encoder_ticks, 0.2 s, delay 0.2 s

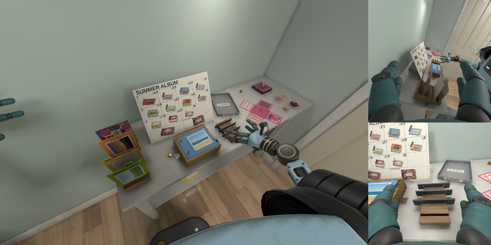R joints -42 23 34 117 95 -33 32, 416 -413 82, 93 20 -31, 18 -98 -9, 112, tips 19 -72 128, 19 72 128, -19 72 128, -19 -72 128. L joints 28 46 15 89 -58 96 -128, 473 302 363, 22 -97 -15, -93 -25 26, 112, tips 19 66 131, 19 -66 131, -19 -66 131, -19 66 131. Torso joints 693. Base. Head -20 49. Camera 125 -27 591, 62 -23 -75, -34 -94 0
1575,2305,2435,3384,3132,1678,2417,112,19,-72,128,19,72,128,-19,72,128,-19,-72,128,2364,2570,2218,3064,1391,3140,592,112,19,66,131,19,-66,131,-19,-66,131,-19,66,131,693,0,0,2048,1820,2602

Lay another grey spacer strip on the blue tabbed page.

1609,2246,2421,3353,3159,1696,2278,112,19,-72,128,19,72,127,-19,72,128,-19,-72,128,2364,2570,2218,3064,1391,3140,592,112,19,66,131,19,-66,131,-19,-66,131,-19,66,131,693,0,0,2048,1820,2602
